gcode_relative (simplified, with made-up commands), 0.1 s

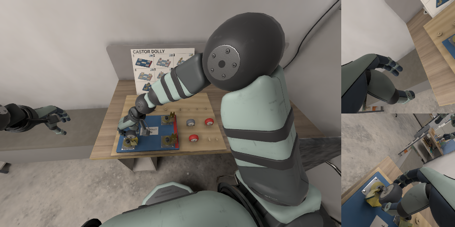R 405 105 134, 0 0 -100, 17 99 0, 42, tips 13 13 105, 19 68 106, 4 67 105, -8 36 47. L 417 303 250, 0 0 -100, -98 -18 0, 45, tips 12 -10 105, 19 -68 105, 5 -68 106, -8 -34 55. Base. Camera 127 -15 594, 60 -14 -79, -22 -97 0

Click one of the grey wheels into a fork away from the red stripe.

T1 G91 G1 X-0.2 Y-0.2 Z-0.9 A0.0 B0.0 C0.0 S27.4
T1 M100 (thumb) 0.0 1.0 0.0
T2 G91 G1 X0.0 Y0.0 Z0.0 A0.0 B0.0 C0.0 S45.0
